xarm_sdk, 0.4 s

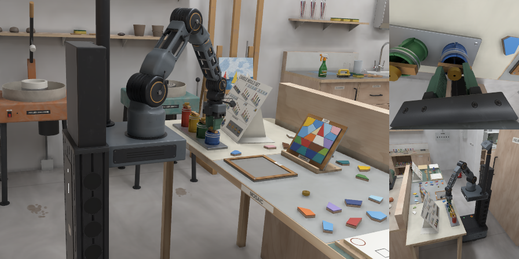R 434 173 944, -1 0 -100, 31 -95 0, 34. Base. Camera -442 -1441 1426, 42 87 -27, 90 -42 5
arm.set_servo_cartesian([433.8, 173.2, 943.7, -180.0, 0.4, 18.1])
arm.set_gripper_position(308)
base.move(0.0, 0.0, 0.0)

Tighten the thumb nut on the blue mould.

arm.set_servo_cartesian([433.8, 172.6, 943.5, -179.5, 0.2, 68.2])
base.move(-0.1, 0.0, 0.0)
